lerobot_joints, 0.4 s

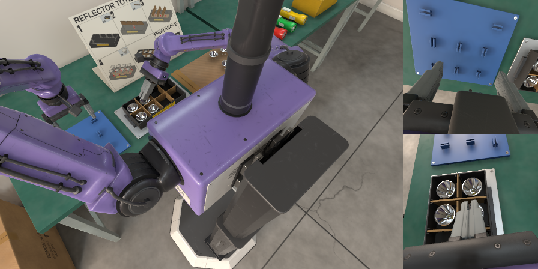R joints 67 38 102 102 -60 -66 153, 457 30 56, -10 70 -71, 99 14 0, 4. L joints 161 27 7 119 -23 -58 43, 437 280 123, 0 0 -100, 5 -100 0, 94. Torso joints 737. Base. Camera -120 245 726, 38 -35 -86, -64 -76 3
{"right_j1.pos": 67.3, "right_j2.pos": 37.6, "right_j3.pos": 101.5, "right_j4.pos": 102.4, "right_j5.pos": -60.4, "right_j6.pos": -65.6, "right_j7.pos": 153.4, "right_grip.pos": 4, "left_j1.pos": 160.8, "left_j2.pos": 27.0, "left_j3.pos": 6.8, "left_j4.pos": 119.1, "left_j5.pos": -22.5, "left_j6.pos": -57.5, "left_j7.pos": 42.9, "left_grip.pos": 100, "t1.pos": 737.1, "forward.pos": 0.0, "left.pos": 0.0, "turn_left.pos": 0.0}

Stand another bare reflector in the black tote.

{"right_j1.pos": 65.8, "right_j2.pos": 53.0, "right_j3.pos": 106.1, "right_j4.pos": 109.7, "right_j5.pos": -50.7, "right_j6.pos": -71.3, "right_j7.pos": 147.1, "right_grip.pos": 7, "left_j1.pos": 160.8, "left_j2.pos": 27.0, "left_j3.pos": 6.8, "left_j4.pos": 119.1, "left_j5.pos": -22.5, "left_j6.pos": -57.6, "left_j7.pos": 42.8, "left_grip.pos": 100, "t1.pos": 736.5, "forward.pos": 0.0, "left.pos": 0.0, "turn_left.pos": 0.0}
